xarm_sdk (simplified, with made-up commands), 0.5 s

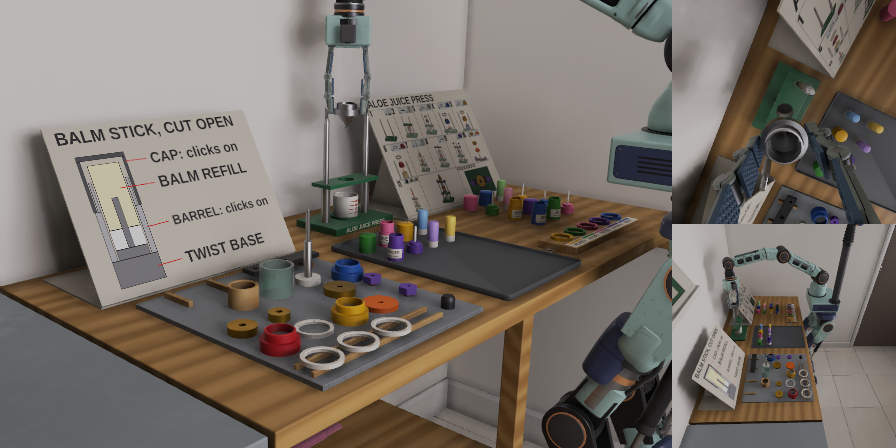R 663 204 267, 0 1 -100, -77 -64 -1, 55. Base. Camera -413 1442 441, 64 -72 -26, -74 -67 1
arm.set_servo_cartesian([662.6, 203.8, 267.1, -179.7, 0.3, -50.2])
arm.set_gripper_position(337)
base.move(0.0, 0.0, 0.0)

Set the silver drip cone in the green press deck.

arm.set_servo_cartesian([663.0, 203.6, 175.9, -179.5, 0.2, -50.2])
arm.set_gripper_position(284)
